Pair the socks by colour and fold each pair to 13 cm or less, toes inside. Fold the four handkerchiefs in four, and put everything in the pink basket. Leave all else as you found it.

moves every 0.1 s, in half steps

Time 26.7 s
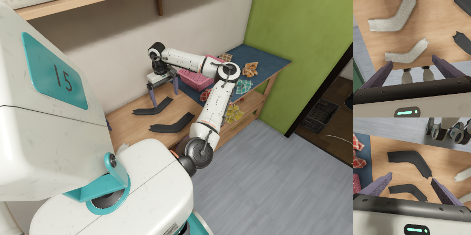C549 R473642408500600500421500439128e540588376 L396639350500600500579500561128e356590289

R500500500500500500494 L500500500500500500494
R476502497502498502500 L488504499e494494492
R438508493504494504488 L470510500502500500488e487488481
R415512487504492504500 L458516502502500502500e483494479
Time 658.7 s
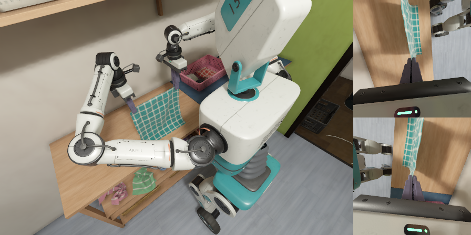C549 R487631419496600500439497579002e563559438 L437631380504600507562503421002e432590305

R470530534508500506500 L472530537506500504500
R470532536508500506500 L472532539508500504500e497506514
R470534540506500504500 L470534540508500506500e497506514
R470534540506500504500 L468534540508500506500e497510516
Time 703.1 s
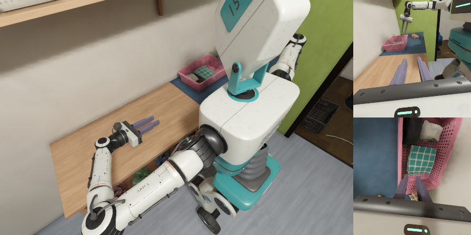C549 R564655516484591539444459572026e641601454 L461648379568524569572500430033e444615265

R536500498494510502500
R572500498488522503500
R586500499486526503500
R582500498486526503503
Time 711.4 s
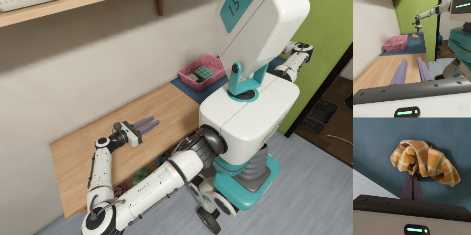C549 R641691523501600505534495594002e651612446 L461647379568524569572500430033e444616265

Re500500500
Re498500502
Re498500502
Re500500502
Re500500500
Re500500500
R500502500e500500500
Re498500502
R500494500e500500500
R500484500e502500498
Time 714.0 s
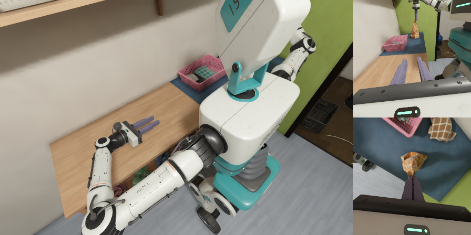C549 R626630515501599514543487589002e650605447 L461647379568524569572500430033e444615265

R454424465502514506500e515348441
R448414455502516508500
R445414443504520508500
R445434445504518508500
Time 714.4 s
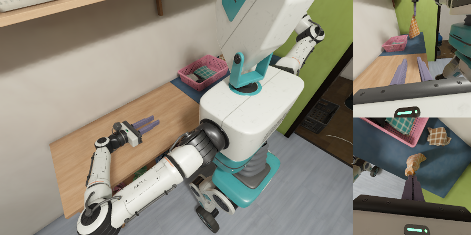C549 R616615508499599515552487585002e650590445 L461647379568524569572500430033e444611266

R446450453502514508500
R449458451503512510500
R451464447501514510500
R451470447497518510500
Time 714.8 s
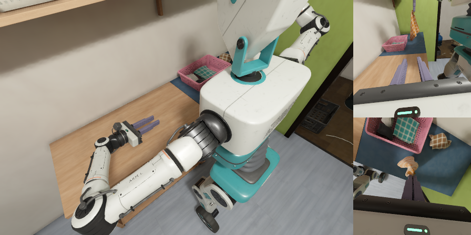C549 R602605497496599516563490577002e651582445 L461647379568524569572500430033e443605268

R447472449496518508500e496472500 Le500496500
R441474451494518508500e502364428 Le512594473
R454480463494514506500e502370426 Le510590472
Re512392425 L492500496500496500500e505562474
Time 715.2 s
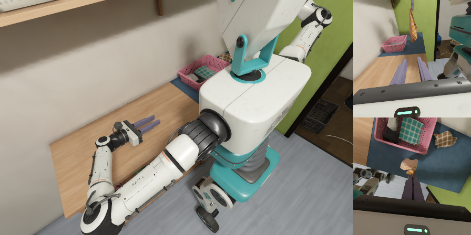C549 R595602492497599511568494573002e648573445 L461648379568524569571500430033e445612267

Re518408425 Le493530480
Re518406425 Le483510487
R473484473e516404425 Le479506489
Re516404425 Le479508489
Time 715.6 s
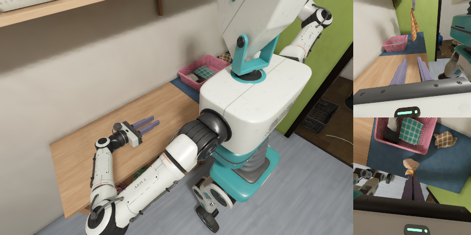C549 R595602492496599511567494574002e649574445 L461648379568524570572500430033e447614266

Re516404425 Le479508489
hold
hold
hold
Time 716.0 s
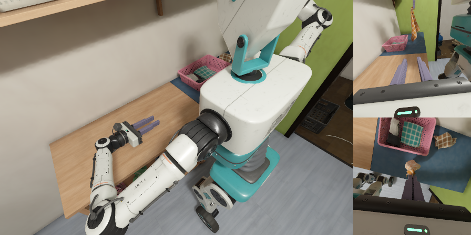C549 R592600488493599514572495570002e649574445 L461648379568524570572500430033e447614266

hold
hold
R496498496
R471490476500508504500e490494507
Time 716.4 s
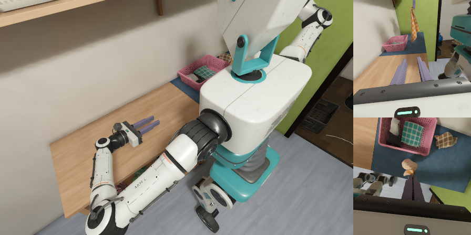C549 R591600487493599513572496569002e649574445 L461648379568524570572500430033e447614266

R444482457496516506500e481486513
R433480448494518508500e473480517
R429480446494518508500e471478514
R431484446494518508500
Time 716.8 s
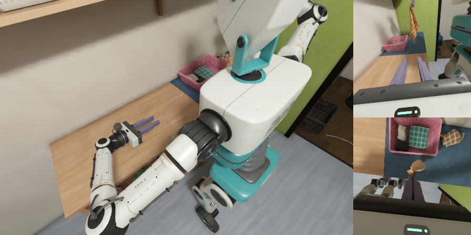C549 R576595476490599510581502559002e644570448 L461648379568524570572500430033e447614266

R431486446494518508500
R433490446493520510500
R435496448493520510500
R435498450494516508500
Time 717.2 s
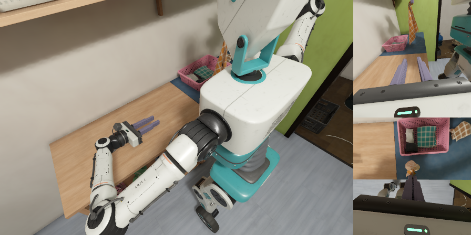C549 R561594465485599508588509546002e638563449 L461648379568524570572500430033e447614266

R435500448494514508500
R433500446492514508500e470464498
R433498446492512508500e466460496
R433498446492512508500
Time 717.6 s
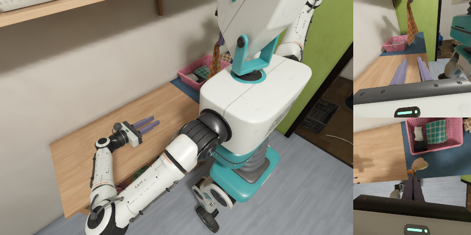C549 R546594453481598505592516536002e630555449 L461648379568524570572500430033e447614266

R435500448492514508500
R439500451492514508500
R442500453494512508500
R450500459494512508500
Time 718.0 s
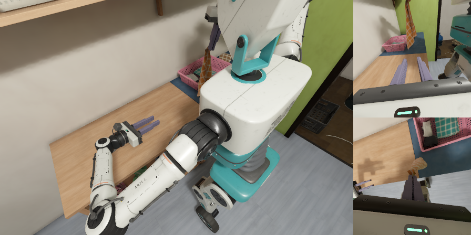C549 R533594442477597502594522526002e621548449 L461648379568524570572500430033e447614266

R456500464492512508500e476478493
R462500470494508504500
R467500472496506502500
R469500474498504500500
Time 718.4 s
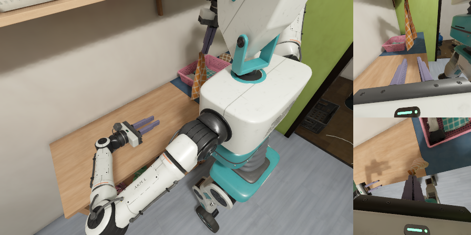C549 R525594435475597499595525519002e615544448 L461648379568524570572500430033e447614266

R471500476498502500500
R475500479496502500500
R479498481496502500500
R483498485498504500500
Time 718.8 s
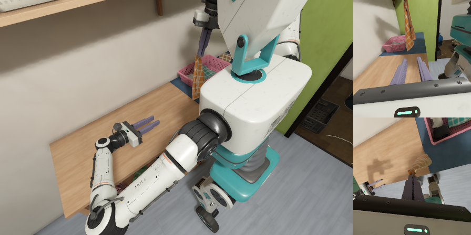C549 R519594431476597498596525517002e609541447 L461648379568524570572500430033e447614266

R487500489
R492500494498502500500
R498500498
hold
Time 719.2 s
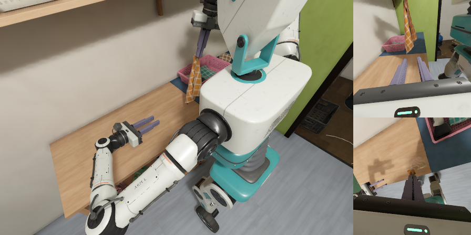C549 R518594430476597497596525515002e607540446 L461648379568524570572500430033e447614266

hold
hold
hold
hold
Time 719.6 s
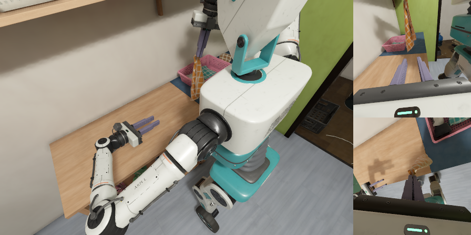C549 R518594430476597497596525515002e607540446 L461648379568524570572500430033e447614266

hold
hold
R500500500500500498500
hold
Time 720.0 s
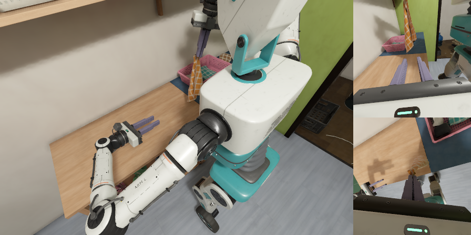C549 R518594430476597497596524515002e607540446 L461648379568524570572500430033e447614266

hold
hold
hold
hold
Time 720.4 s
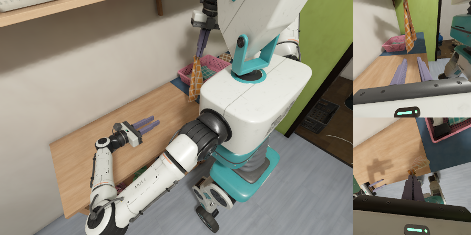C549 R518594430476597497596524515002e607540446 L461648379568524570572500430033e447614266

hold
hold
hold
hold
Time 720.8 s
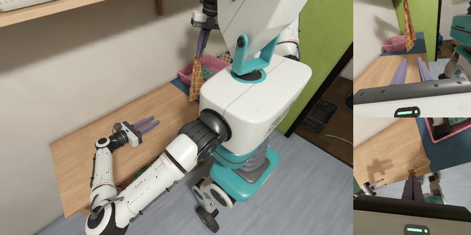C549 R518594430476597497596524515002e607540446 L461648379568524570572500430033e447614266

hold
hold
hold
hold
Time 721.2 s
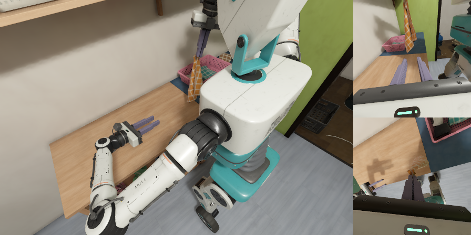C549 R518594430476597497596524515002e607540446 L461648379568524570572500430033e447614266

hold
hold
hold
hold
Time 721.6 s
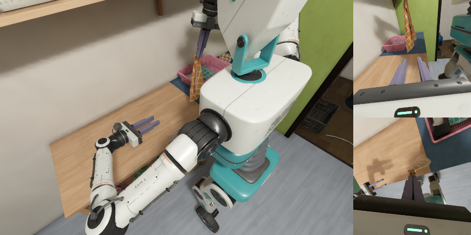C549 R518594430476597497596524515002e607540446 L461648379568524570572500430033e447614266

hold
hold
hold
hold
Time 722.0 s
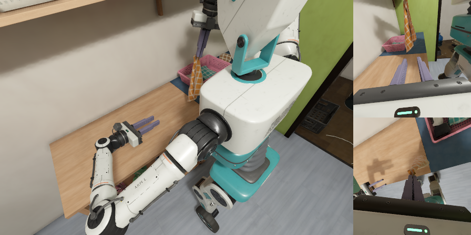C549 R518594430476597497596524515002e607540446 L461648379568524570572500430033e447614266

hold
hold
hold
hold
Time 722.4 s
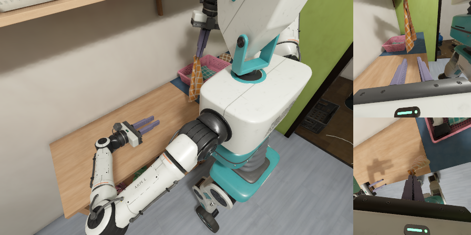C549 R518594430476597497596524515002e607540446 L461648379568524570572500430033e447614266

hold
hold
hold
hold
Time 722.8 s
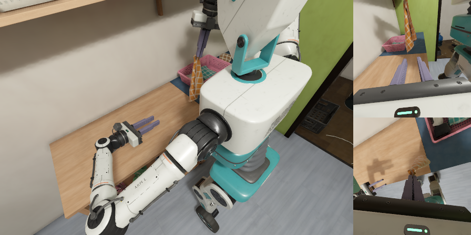C549 R518594430476597497596524515002e607540446 L461648379568524570572500430033e447614266

hold
hold
hold
hold
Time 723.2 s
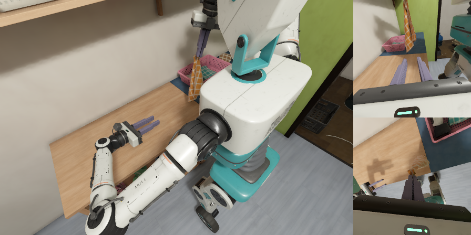C549 R518594430476597497596524515002e607540446 L461648379568524570572500430033e447614266

hold
hold
hold
hold
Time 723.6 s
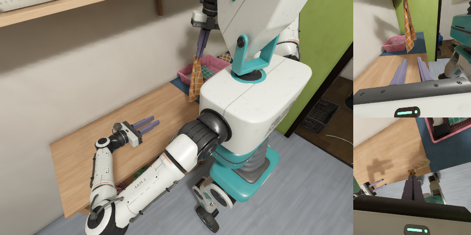C549 R518594430476597497596524515002e607540446 L461648379568524570572500430033e447614266

hold
hold
hold
hold
hold
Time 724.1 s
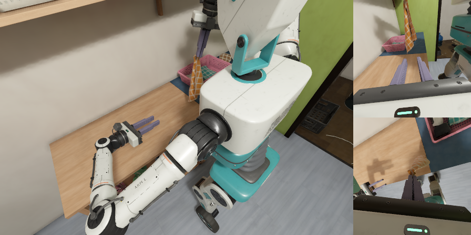C549 R518594430476597497596524515002e607540446 L461648379568524570572500430033e447614266

hold
hold
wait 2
L537494514500496500500e509506490
L573488528500492500497e519518483
